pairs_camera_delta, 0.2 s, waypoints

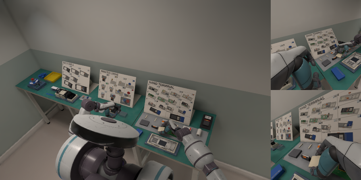R 217 320 1503, -62 44 65, 31 -63 72, 26, tips 21 25 153, 22 89 154, 9 54 83. L -148 202 1459, 49 76 44, -65 65 -40, 14, tips 24 -34 133, 26 -82 135, 9 -54 93. Base. Camera 1259, -13 -75 -64

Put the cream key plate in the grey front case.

R: position x=-1 y=-8 z=-6 grip=-15 thumb thumb_x=+0 thumb_y=+6 thumb_z=-1 index index_x=+1 index_y=-6 index_z=-1 middle middle_x=+0 middle_y=+0 middle_z=-4 | L: thumb thumb_x=+0 thumb_y=-1 thumb_z=-1 index index_x=+0 index_y=+0 index_z=+0 middle middle_x=+0 middle_y=+0 middle_z=-1 | base forward=+0 left=+0 turn_left=+0.0
